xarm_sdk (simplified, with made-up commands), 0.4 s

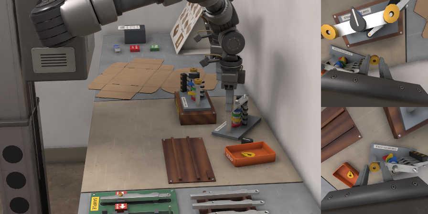R 559 -42 109, 0 0 -100, 25 97 0, 33. L 565 171 137, 0 0 -100, 45 90 0, 25. Base. Camera 269 -1597 730, 4 93 -37, 100 -5 -2
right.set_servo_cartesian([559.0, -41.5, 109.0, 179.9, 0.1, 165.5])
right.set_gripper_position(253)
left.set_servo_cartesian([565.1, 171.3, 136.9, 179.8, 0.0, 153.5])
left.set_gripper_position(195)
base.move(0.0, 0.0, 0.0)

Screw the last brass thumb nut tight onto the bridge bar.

right.set_servo_cartesian([558.7, -41.5, 108.7, 179.9, 0.1, 165.6])
right.set_gripper_position(0)
left.set_servo_cartesian([564.9, 171.4, 137.2, 179.8, 0.0, 153.5])
left.set_gripper_position(120)
base.move(-0.1, 0.0, 0.0)
